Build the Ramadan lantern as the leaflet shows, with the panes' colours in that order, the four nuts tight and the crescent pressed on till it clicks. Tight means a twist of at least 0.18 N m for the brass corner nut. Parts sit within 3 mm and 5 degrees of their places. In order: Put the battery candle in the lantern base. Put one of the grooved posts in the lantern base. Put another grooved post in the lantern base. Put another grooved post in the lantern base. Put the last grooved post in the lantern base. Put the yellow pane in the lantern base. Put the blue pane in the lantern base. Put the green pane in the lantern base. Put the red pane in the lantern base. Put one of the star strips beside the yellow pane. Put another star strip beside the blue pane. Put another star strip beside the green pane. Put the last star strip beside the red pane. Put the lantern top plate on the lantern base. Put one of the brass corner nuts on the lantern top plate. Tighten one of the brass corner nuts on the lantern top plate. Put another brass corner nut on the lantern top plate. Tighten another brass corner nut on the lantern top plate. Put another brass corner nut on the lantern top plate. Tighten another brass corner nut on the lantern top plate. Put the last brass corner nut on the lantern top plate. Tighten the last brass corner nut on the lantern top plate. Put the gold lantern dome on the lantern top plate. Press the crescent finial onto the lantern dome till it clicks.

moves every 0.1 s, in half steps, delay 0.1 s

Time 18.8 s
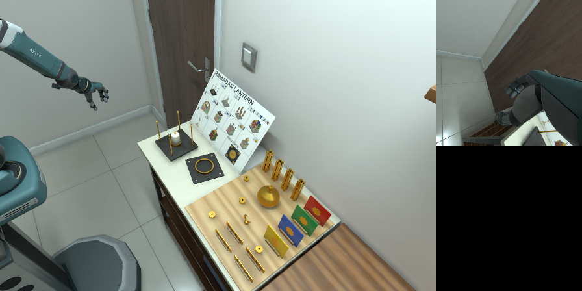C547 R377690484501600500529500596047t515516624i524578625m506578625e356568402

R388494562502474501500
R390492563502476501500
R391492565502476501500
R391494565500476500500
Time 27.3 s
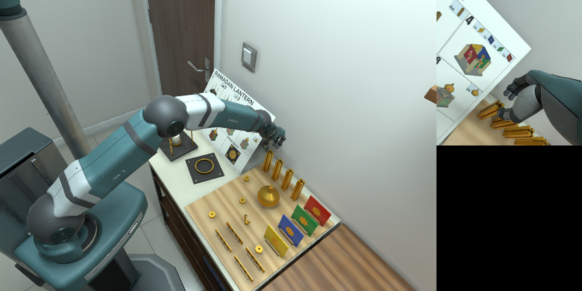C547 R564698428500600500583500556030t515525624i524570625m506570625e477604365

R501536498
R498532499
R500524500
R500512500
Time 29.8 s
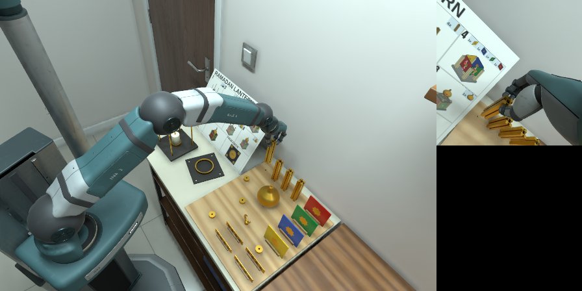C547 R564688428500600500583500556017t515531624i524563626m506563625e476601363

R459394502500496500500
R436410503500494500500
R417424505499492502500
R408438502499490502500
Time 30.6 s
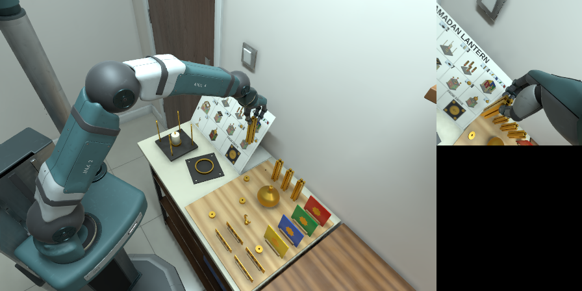C547 R541663429500600500578499563017t515531624i524563626m506563625e457578356

hold
hold
hold
B497500500
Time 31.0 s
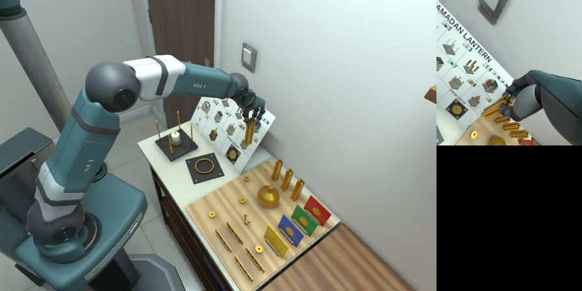C547 R540664429500600500578500563017t515531624i524563626m506563625e456578356

B489500500
B477500499
R496498502 B465500498
B454500497
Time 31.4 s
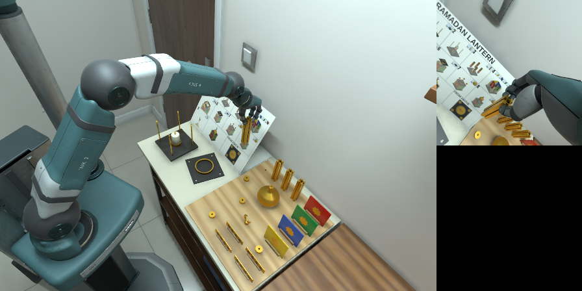C547 R535664431500600500578500563017t515531624i524563626m506563625e453578358

B445500497
B437500496
B433500495
B430500495
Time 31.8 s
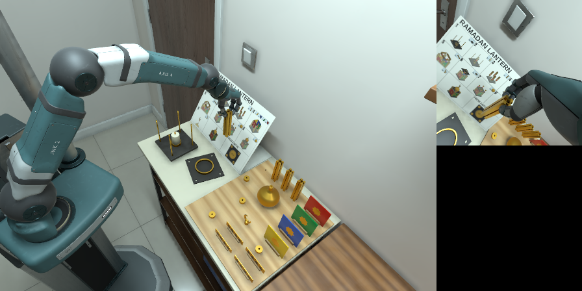C547 R516664442500600500579500562017t515531624i524563626m506563625e435578368

B431500495
B433500495
B439500495
B446500496
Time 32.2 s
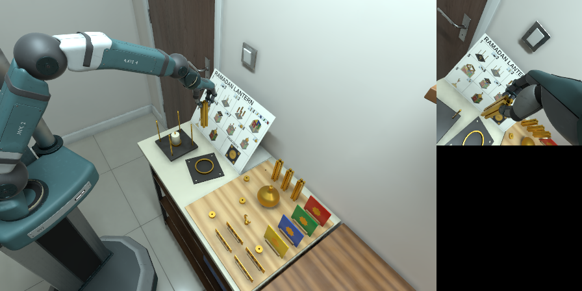C547 R493664455500600500579500561017t515531624i524563626m506563625e411578382

B456500497
B467500498
B479500498
hold
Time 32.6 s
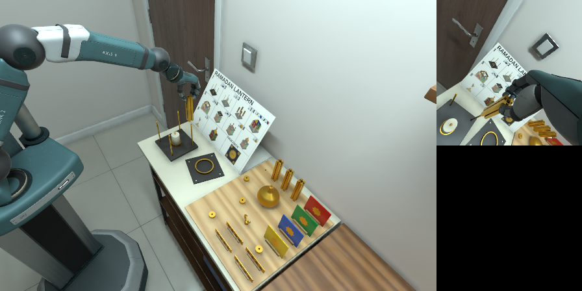C547 R480664463500600500580500560017t515531624i524563626m506563625e395578392

hold
hold
hold
hold
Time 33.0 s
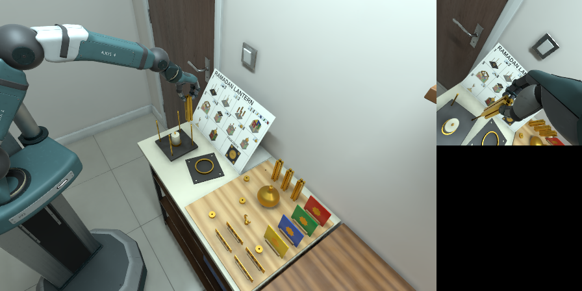C547 R480664462500600500580500560017t515531624i524563626m506563625e393578393

hold
hold
R508516494503502500500
R513530491504506498500
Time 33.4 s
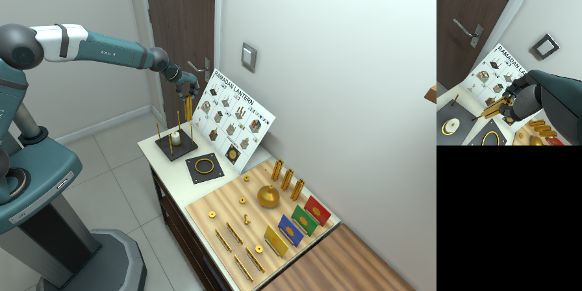C547 R480664463500600500580500560017t515531624i524563626m506563625e393578393

R512534492
R505526497
R500518500
R500514500
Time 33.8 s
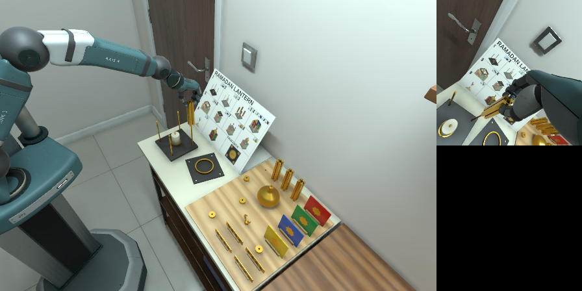C547 R481670462501600502581499558017t515531624i524563626m506563625e395580393

R500508500
hold
hold
Rt502514496i499492497
hold
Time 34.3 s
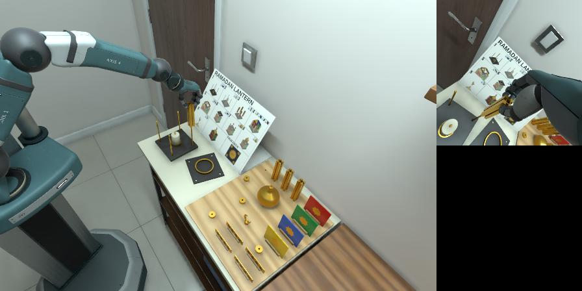C547 R482672462501600502581498558017t515531624i524563626m506563625e396581394

R498510499
R498526499
R500546500
R500560500
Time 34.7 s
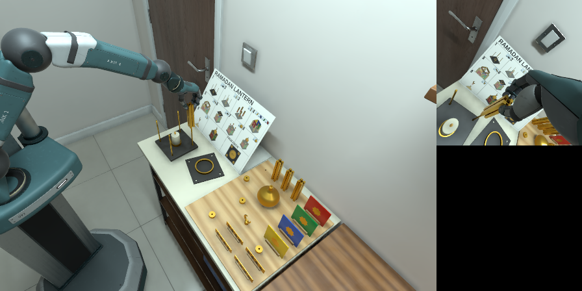C547 R481674462501600502581498558017t516531624i524563625m506563625e397581394

R500568500
R498570499
R498570499
R500570500
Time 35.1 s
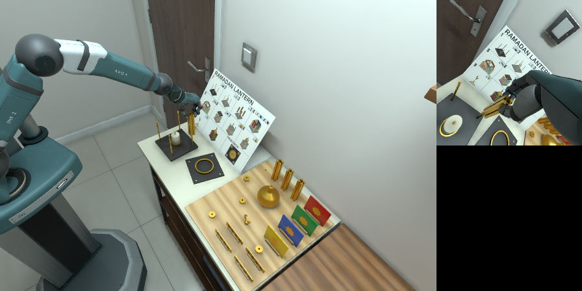C547 R481688462501600502581499558017t516531624i524563625m506563625e401586397

R500562500
R500548500
R498534499501500498500
R498522499
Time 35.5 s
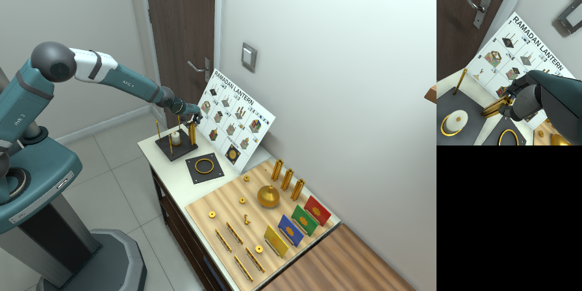C547 R482700462500600502581499558017t516531624i524563625m506563625e405592400

R498516499
hold
hold
hold
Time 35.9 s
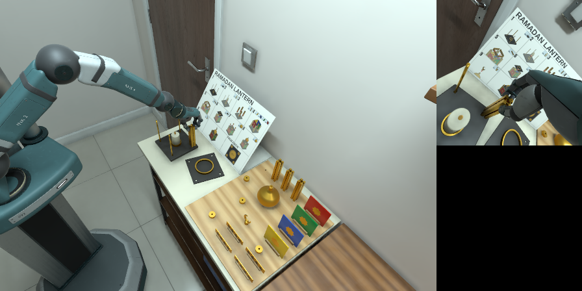C547 R481704462501600502581498558017t516531624i524563625m506563625e406594401

Rt501507498i499496499m500497499
R500500500t499500500i500499500m500499500
R500498500t500498500i500502500m500502500
R500494500t500496500i500504500m500504500
R500480500t500495500i500506500m500506500
R500466500m500505500
R498454499
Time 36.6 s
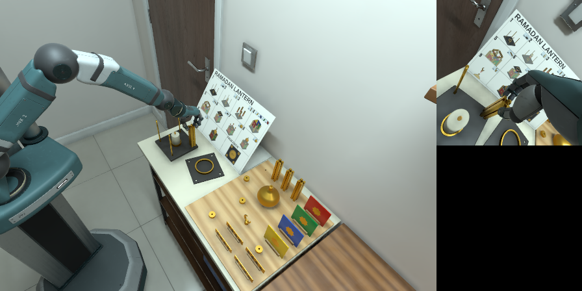C547 R482701462501600502581498558027t515526624i524568625m507568625e405593401

R500448500499498502500
R500452500496498502500
R500460500496498502500
R500478500
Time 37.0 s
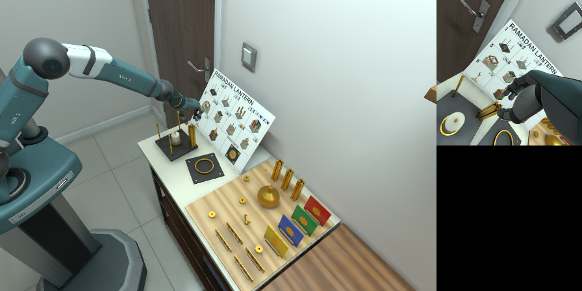C547 R481692462500600501581499559031t515524624i524570625m507570625e402589399

hold
hold
hold
R500500500500500500500 B503500500
B511500500
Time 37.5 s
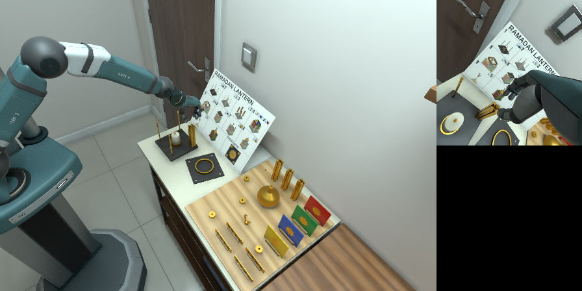C547 R481690462500600500581500559031t515524624i524570625m507570625e402588398

B523500500
B535500500
B546500500
B556500500
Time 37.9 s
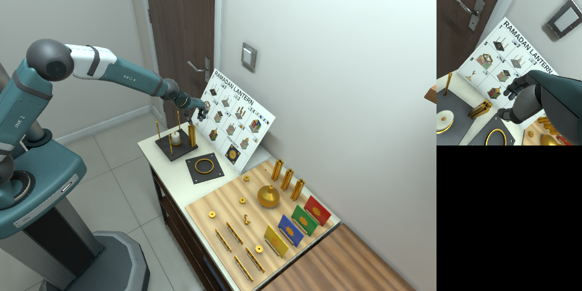C547 R488690457500600500581500559031t515524624i524570625m507570625e409588394

B563500500
R501500498 B567500500
B569500499
B569500499
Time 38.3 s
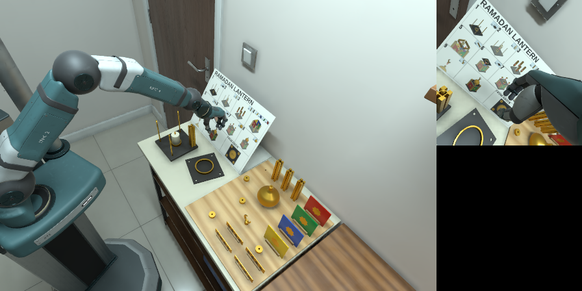C547 R509690444500600500581500559031t515524624i524570625m507570625e429588381

B566500499
B561500500
B553500500
B543500500
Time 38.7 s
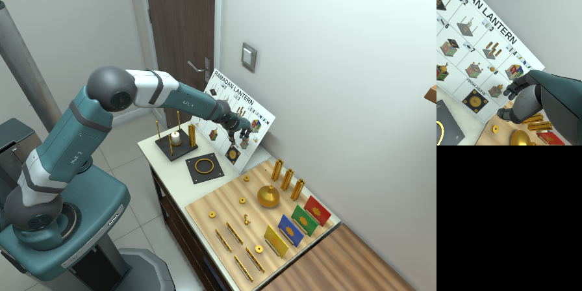C547 R533690429500600500581500559031t515524624i524570625m507570625e452588366

B532500500
B519500500
hold
hold
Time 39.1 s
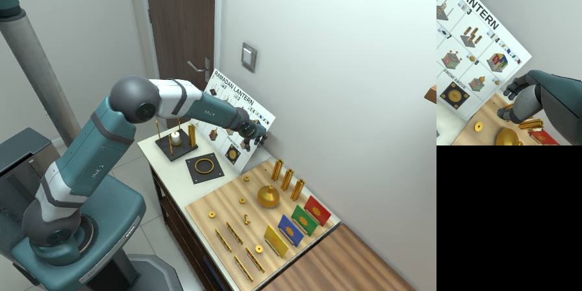C547 R545690422500600500581500559031t515524624i524570625m507570625e464588358

hold
hold
hold
hold
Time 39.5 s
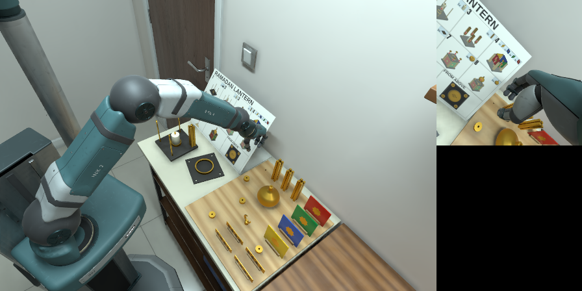C547 R544690422500600500581500559031t515524624i524570625m507570625e464588358

hold
R505484497
R517474496500502500500
R542480491500506500500
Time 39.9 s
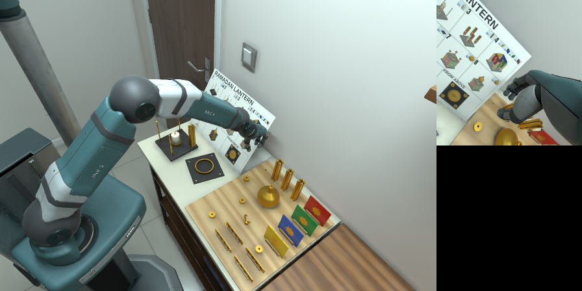C547 R545689421500600500581500559031t515524624i524570625m507570625e464587358

R566502485500508500500
R587516482500510500500
R592524479500510500500
R586526480500510500500
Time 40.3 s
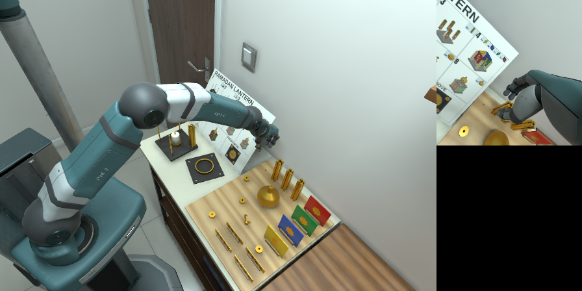C547 R557688419500600500584500555031t515524624i524570625m507570625e470593358

R574530482501508498500
R547534488501506498500
R522534493
R507520495
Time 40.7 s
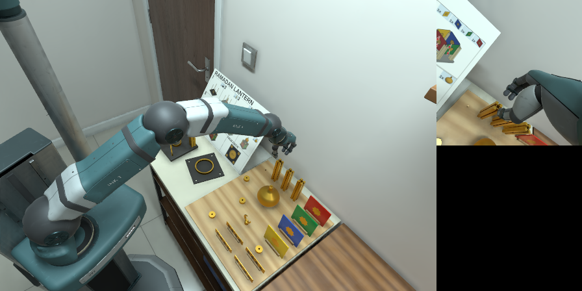C547 R571694416499600500587501549031t515524624i524570625m507570625e479604359

R503506497
hold
hold
R499514502
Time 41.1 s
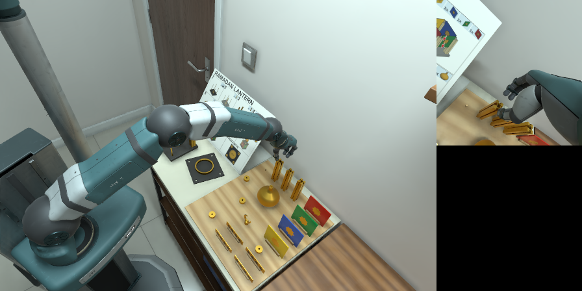C547 R572697416500600500587500549031t515524624i524570625m507570625e480606359

R499530502
R499538502
R500536500
R498530499
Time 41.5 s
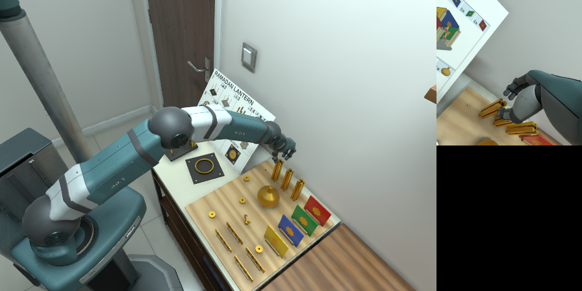C547 R572701416500600500587500549031t515524624i524570625m507570625e481609359

R500524500
R500514500
hold
hold
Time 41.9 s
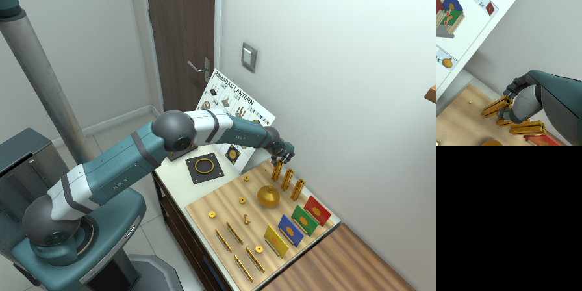C547 R572707416500600500587500549031t515524624i524570625m507570625e482611360

hold
Rt500505500i500495500m500495500
hold
Ri500495500m500495500
Rt500504500i500495500m500495500
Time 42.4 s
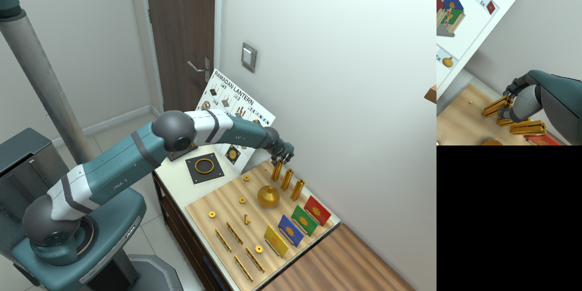C547 R572707416500600500587500549024t515528624i524566625m507567625e482611360

Ri500495500m500495500
Rt500499500i500495500m500500499
Rt500504499i499498499m500498499
Rt501511497i499497498m500496498
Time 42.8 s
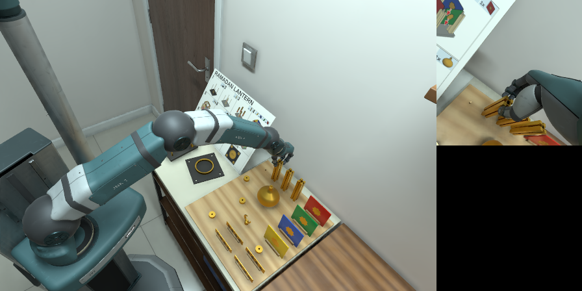C547 R572707416500600500587500549020t515528625i524562626m507563626e482611360

Rt501517495i499495498m499493498
Ri499494498m499493497
R500490500i499492498m499492497
R500474500
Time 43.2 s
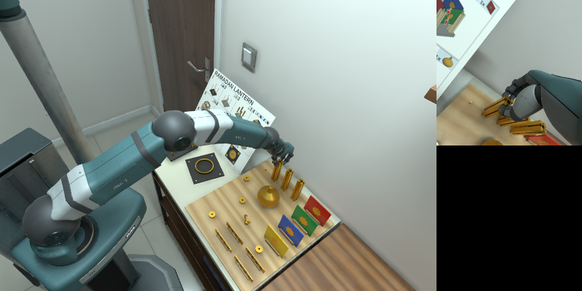C547 R572707416500600500587500549017t515530624i524562625m506563625e482611360

R500458500
R498448499
R498434496
R494416492
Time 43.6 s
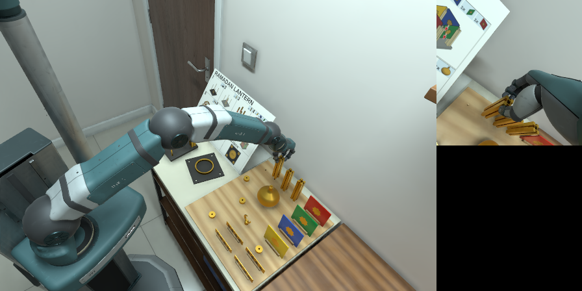C547 R572700416500600500587500549017t515530624i524562625m506563625e480608359

R492400488
R491392487
R489392488
R491396489500502500500
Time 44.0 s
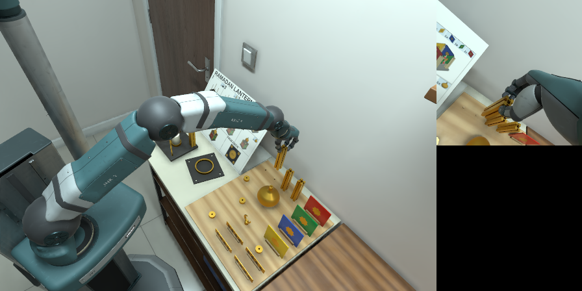C547 R571681414500600500587500549017t515530624i524562625m506563625e475597356

R492416491
R494448492
R497476495499500502500
hold
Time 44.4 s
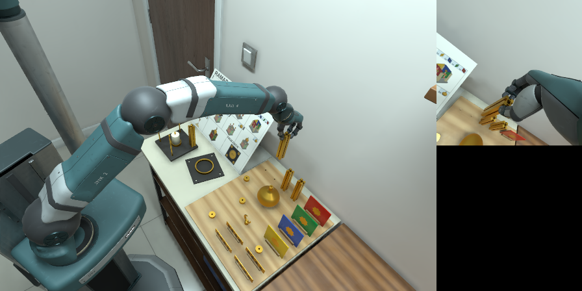C547 R569664412501600501588499548017t515530624i524562625m506563625e470590353

hold
hold
B498500500
B492500502
